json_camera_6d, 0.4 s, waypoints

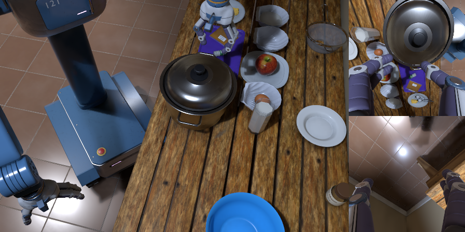R -330 247 859, 0 52 85, 85 -45 27, 126, tips 0 -75 146, 12 74 147, -12 74 147. L 120 -216 934, 5 56 83, -90 -32 28, 52, tips 0 35 146, 12 -34 147, -12 -34 147. Camera 982, -1 -52 -85
{"right": {"position": [-0.330, 0.247, 0.859], "rotation": [-0.520, -0.728, 0.447, 0.854, -0.446, 0.268], "gripper": 0.126, "thumb": [0.000, -0.075, 0.146], "index": [0.012, 0.074, 0.147], "middle": [-0.012, 0.074, 0.147]}, "left": {"position": [0.120, -0.216, 0.934], "rotation": [-0.424, 0.761, -0.492, -0.904, -0.323, 0.279], "gripper": 0.052, "thumb": [0.000, 0.035, 0.146], "index": [0.012, -0.034, 0.147], "middle": [-0.012, -0.034, 0.147]}}

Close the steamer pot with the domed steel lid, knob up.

{"done": true}
